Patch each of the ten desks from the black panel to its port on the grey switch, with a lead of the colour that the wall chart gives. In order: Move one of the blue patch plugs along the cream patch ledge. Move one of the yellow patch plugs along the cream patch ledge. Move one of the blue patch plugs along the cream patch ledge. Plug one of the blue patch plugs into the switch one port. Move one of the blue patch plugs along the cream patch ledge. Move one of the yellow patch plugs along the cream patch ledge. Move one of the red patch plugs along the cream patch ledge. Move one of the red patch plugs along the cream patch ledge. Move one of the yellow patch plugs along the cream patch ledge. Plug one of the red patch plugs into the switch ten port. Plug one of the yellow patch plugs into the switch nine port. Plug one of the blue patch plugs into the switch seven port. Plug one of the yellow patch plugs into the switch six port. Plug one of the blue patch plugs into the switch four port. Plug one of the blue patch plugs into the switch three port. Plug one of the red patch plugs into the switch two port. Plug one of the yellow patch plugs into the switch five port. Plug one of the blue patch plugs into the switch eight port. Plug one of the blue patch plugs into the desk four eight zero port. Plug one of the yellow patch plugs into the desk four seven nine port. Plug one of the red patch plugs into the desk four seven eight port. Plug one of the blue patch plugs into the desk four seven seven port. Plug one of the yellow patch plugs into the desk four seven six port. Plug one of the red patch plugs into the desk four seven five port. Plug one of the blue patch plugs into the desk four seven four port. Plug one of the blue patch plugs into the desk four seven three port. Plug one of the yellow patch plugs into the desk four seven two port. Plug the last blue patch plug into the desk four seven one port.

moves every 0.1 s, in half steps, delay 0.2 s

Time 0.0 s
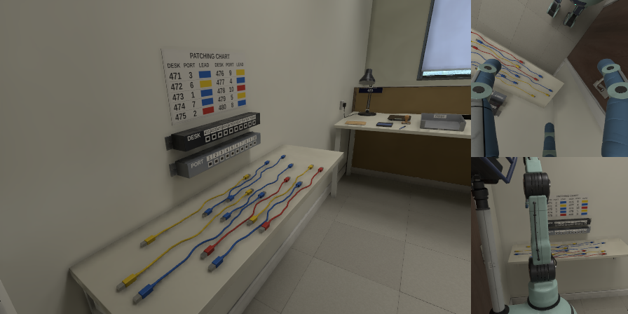C519 R538467338500600500445500417142t500418647i571541647m429541647e608433295

hold
B501499500
B502496500
B505492499
B507489499
B510485499
B512481499
B514478498
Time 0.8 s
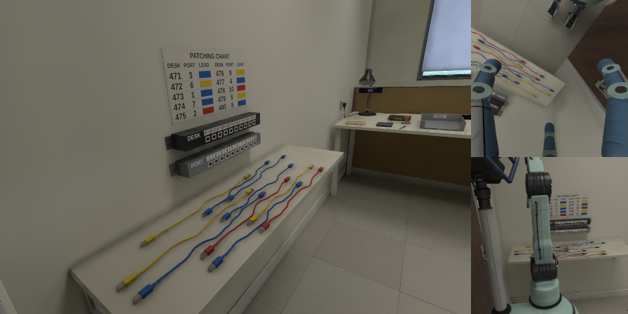C519 R538467341500600500445500417142t500418647i571541647m429541647e608433298

B515475498
B517472498
B519470498
B520468498
B521466498
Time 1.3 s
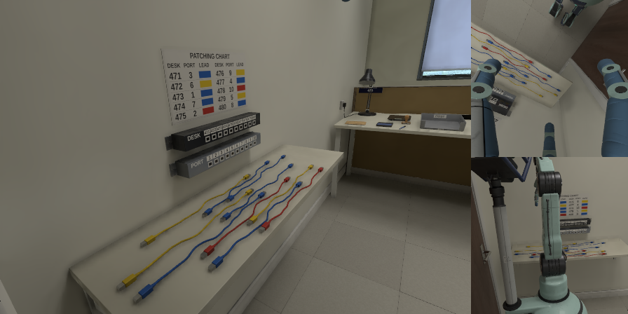C519 R539467356500600500444500417142t500418647i571541647m429541647e609433313

B522465497
B523463497
B523462497
B523462497
B524462497
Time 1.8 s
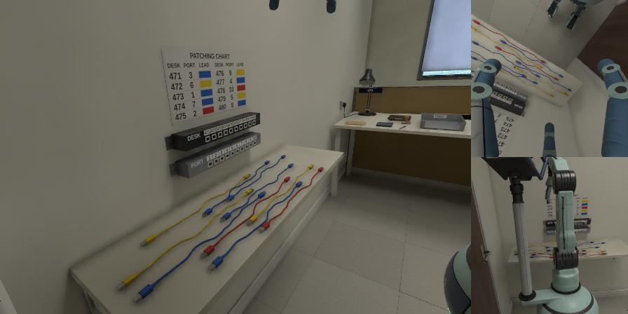C519 R540467382500600500443500418142t500418647i571541647m429541647e610433340

B524462498
B523463498
B522465497
B521466497
B520467498
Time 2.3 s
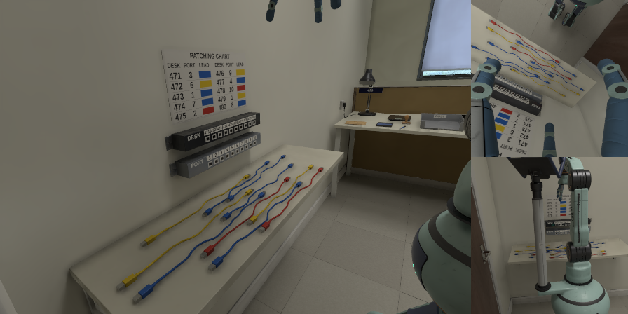C519 R542467408500600500442500418142t500418647i571541647m429541647e612433365

B519470498
B518473498
B516475498
B514477498
B512480499
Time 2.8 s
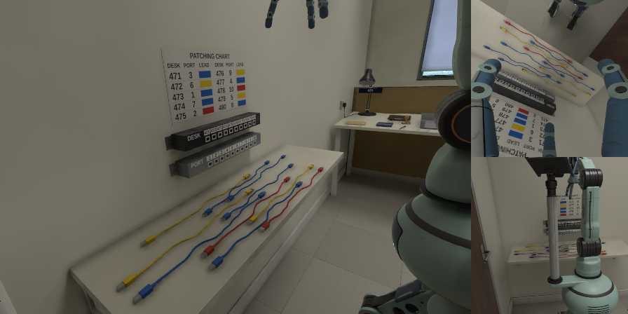C519 R544467428500600500442500419142t500418647i571541647m429541647e613433384

B510484499
B507488499
B505492499
B503496500
hold
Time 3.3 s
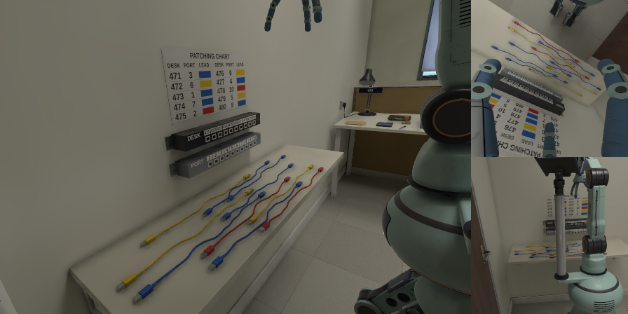C519 R545467438500600500441500419142t500418647i571541647m429541647e614433392

hold
hold
hold
hold
hold
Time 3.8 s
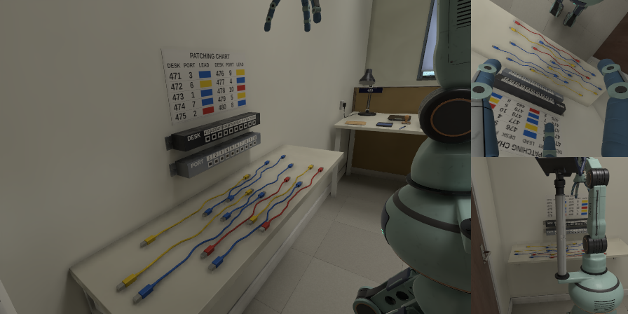C519 R545467439500600500441500419142t500418647i571541647m429541647e614433394

hold
Rt500504500i498499499m502499499
Rt500506501i492495502m508495502
Rt500528507i480489506m520489506
Rt500529506i480489504m520489504
Rt500529504i480489503m520489503
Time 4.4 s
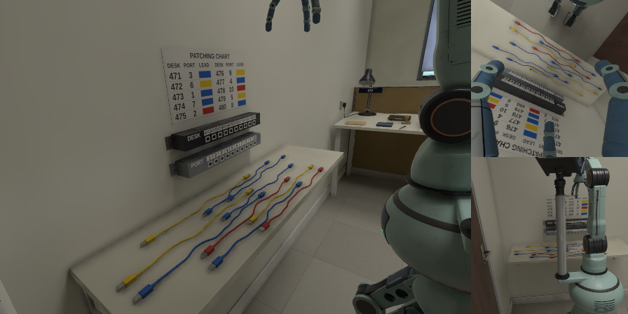C519 R545467439500600500441500419135t500424648i565538648m435538648e614433394

Rt500529500i482489501m520488501
Rt500529497i484491499m518489500
Rt500528494i489493498m517490499
Rt500522494i492495497m516491498
Ri493496497m514492498
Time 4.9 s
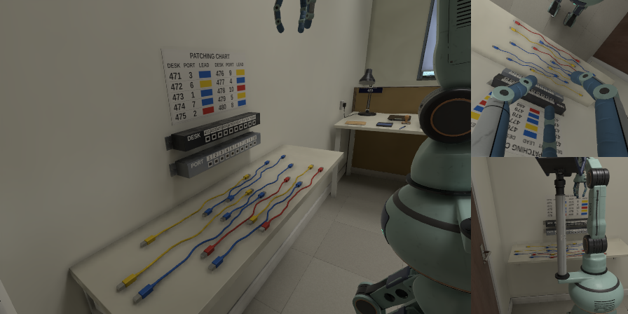C519 R545467439500600500441500419049t500479651i534520651m468518652e614433394

Ri494497497m514492498
Ri496498498m513492497
Rm512493497
R499502503500502500500
R499508507502510499500
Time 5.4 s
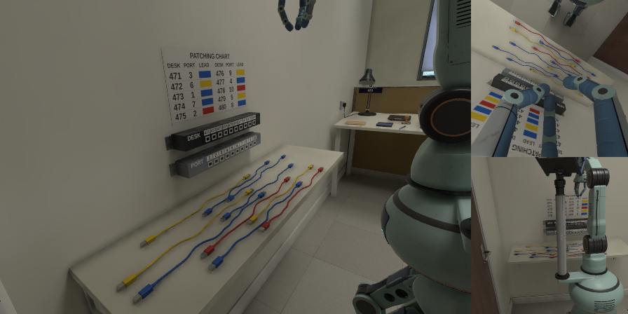C519 R545467439500600500441500419020t500492647i527516647m487507649e614433394

R496516515504520498500
R496524524506530499500
R495534533508540499500
R496542539511550500500
R495548546513558499500
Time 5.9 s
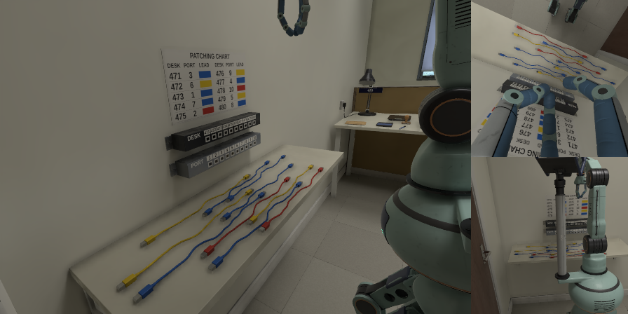C519 R544472444501600503428503431016t500492647i527515647m492504647e613433394

R496552550513562501500
R498558554517568503500
R501564556520572504500
R506564557520572506500
R509568558522576510500
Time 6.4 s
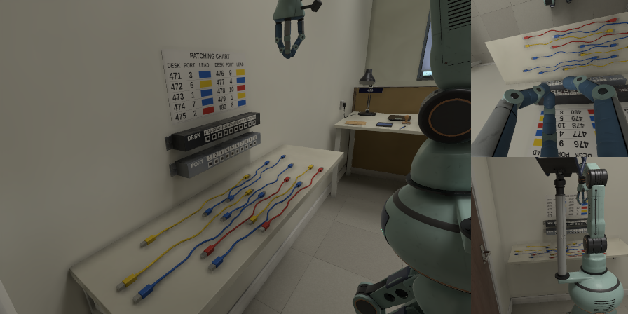C519 R543486457505599514402507484016t500492647i526515647m492504647e610434396

R511568554523574512500
R512566551523572512500
R513564549522570514500
R515562544521564517500
R517558538521558517500
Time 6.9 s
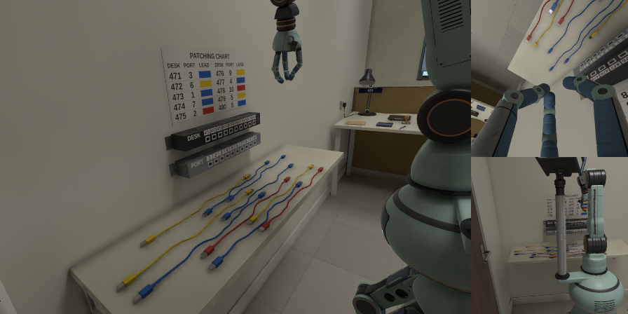C519 R546505473511595528415495552016t500492647i526515647m492504647e606435400

R515554533519552518500
R513550529517550519500
R513544523514542516500
R512538517511534515500
R509530511510528513500
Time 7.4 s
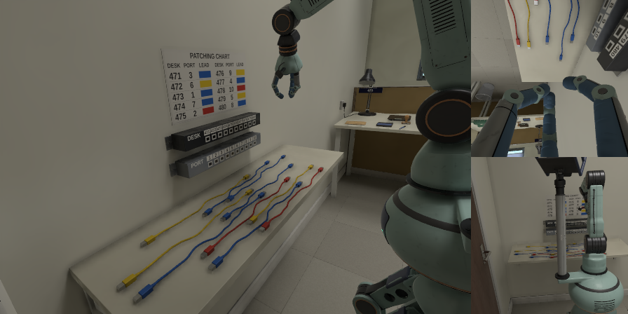C519 R550520483513592537454472585016t500492647i526515647m492504647e603436403

R506522508507522510500
R503514507504512505500
R502506504503506501500
R502502499501502502500
hold
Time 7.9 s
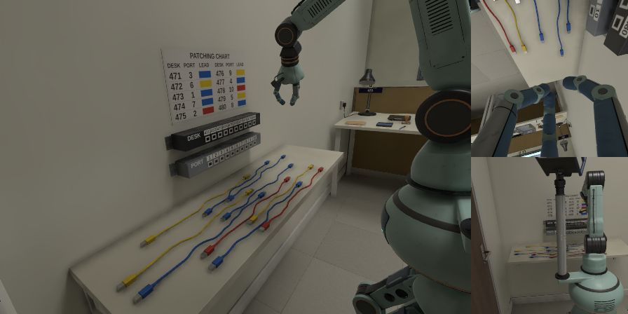C519 R552526486513591540475463590016t500492647i526515647m492504647e602436405

hold
hold
R500504500
R500514500e498514501
R500526500e500530500
R502536499e502544499
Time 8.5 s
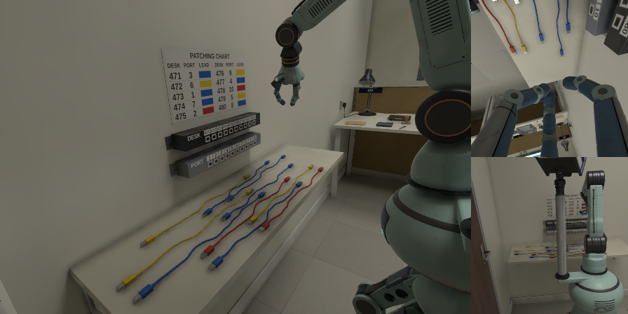C519 R552527486512591540476463590016t500492647i526515647m492504647e602436404

R502542499500500500500e500546500
R500550500e498546501
R498548501e498544501
R498542501e500542500
R500538500e500540500
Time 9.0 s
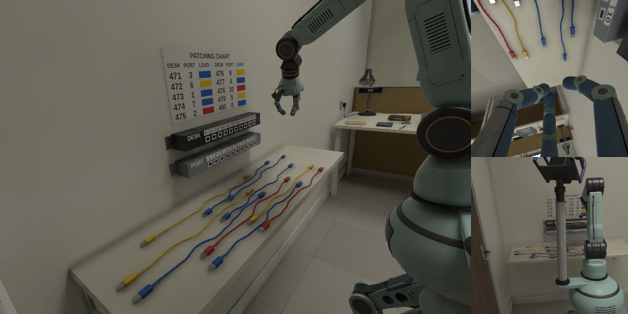C519 R553538486513591540476464590016t500492647i526515647m492504647e602447405

R500538500e500540500
R500538500e500540500
R498542501e498540501
R498540501e498540501
R500540500e500540500
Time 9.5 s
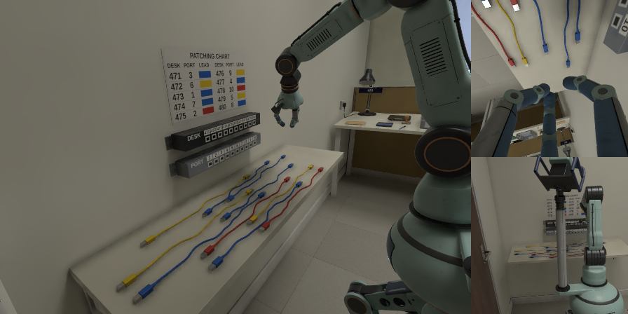C519 R552549486513591540476464590016t500492647i526515647m492504647e602458405

R500540500e500538500
R500538500e500538500
R500534500e501538497
R500526500e502536495
Re503520497
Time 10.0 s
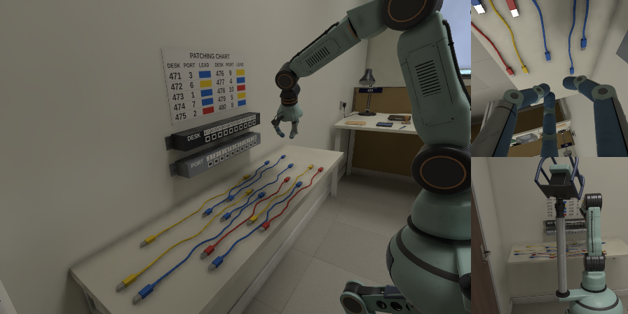C519 R552560486513591540476464590016t500492647i526515647m492504647e601469405

hold
hold
hold
R502502499
hold
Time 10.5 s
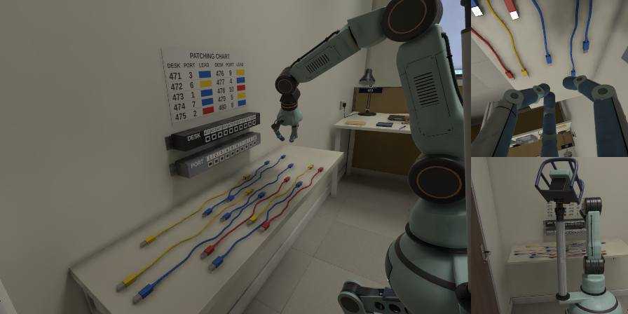C519 R552563486513591540476464590016t500492647i526515647m492504647e602474404

R503510507500506500500
R505522515500512500500
R510538526500522500500
R516552535500532500500
R514560535500532500500
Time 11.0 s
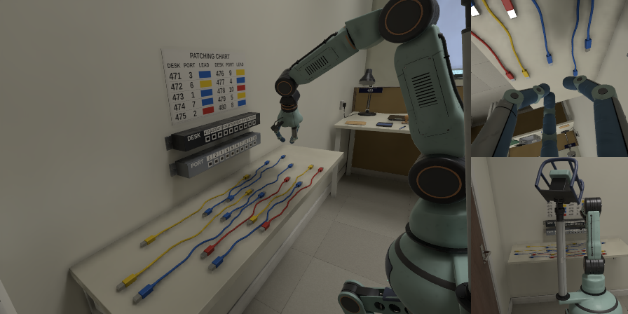C519 R553565487514591539480464591016t500492647i526515647m492504647e600474406

R512562532502528499500
R509554520503520501500
R504544509
R503526501
R500512500
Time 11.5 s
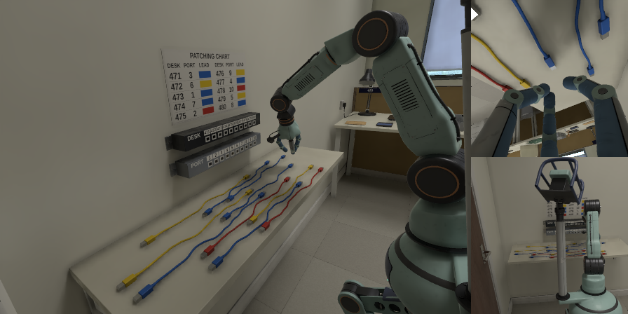C519 R557581495524591535504463593016t500492647i526515647m492504647e591481417

hold
hold
R500510500
R500522500498500501500
R498534501497502499500
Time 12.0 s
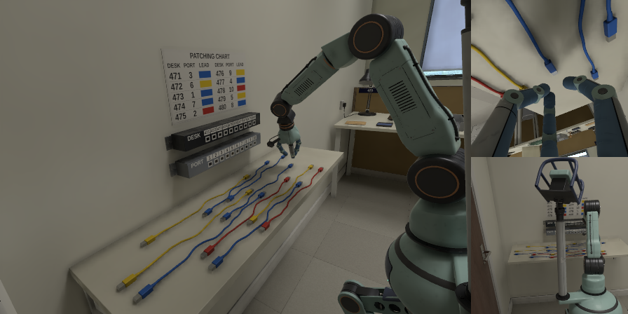C519 R557584496524591535504463593016t500492647i526515647m492504647e590481418

R498542501498502501500
R498540501
R500532500498500501500
R500524500
R500514500
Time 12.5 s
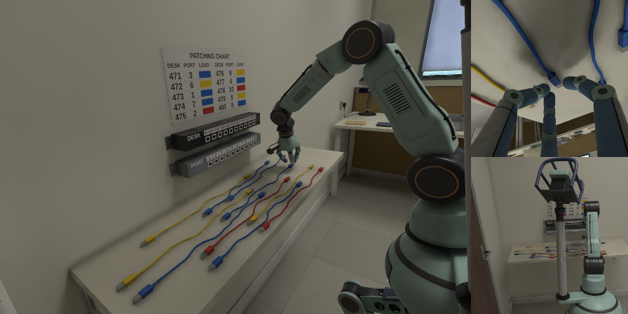C519 R556594496524591533505465593016t500492647i526515647m492504647e587485423

hold
hold
hold
Ri492495502
Ri483490493
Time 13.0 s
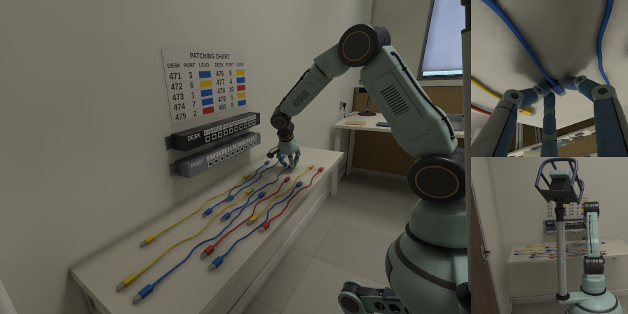C519 R556596496524591533505465594015t500492647i526515647m492504647e586486423

Ri483490492
Ri483490491
Ri484490491m502500499
Rt500502499i485489490m504502497
Rm506503497
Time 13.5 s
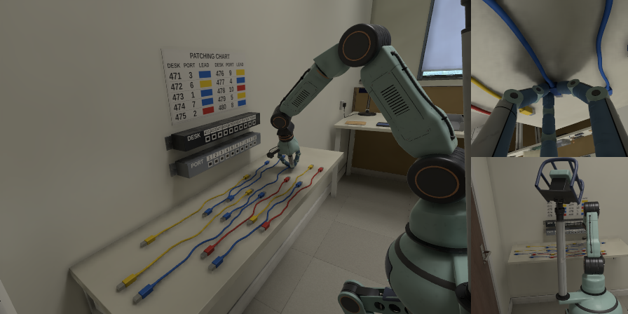C519 R556596496524591533505465594009t500491647i516511645m491503647e586485423

Rt500504498m508504497
Rt500506497i486489491m509504497
Rt500507497m510504497
hold
hold
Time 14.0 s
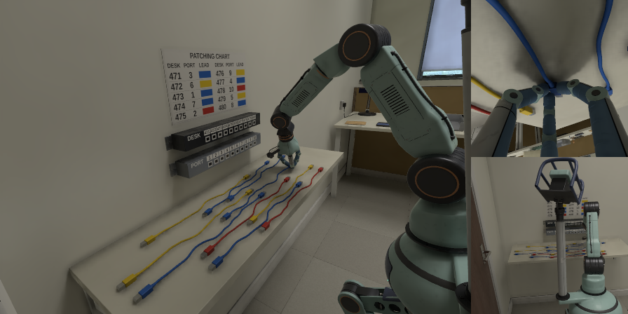C519 R556596496524591533505465594009t500491647i516510644m492504646e586485423

R500496500
R503492501
R511484506500502500500
R525480511500504500500
R542484520502506499500
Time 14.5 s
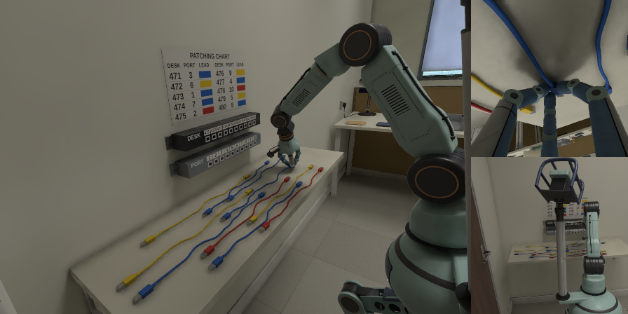C519 R557595496524591533506465594008t500491647i517510644m493505646e587485423

R556494527502510499500
R560504530501510497500
R556512527501508497500
R536516517502506499500
R514516507
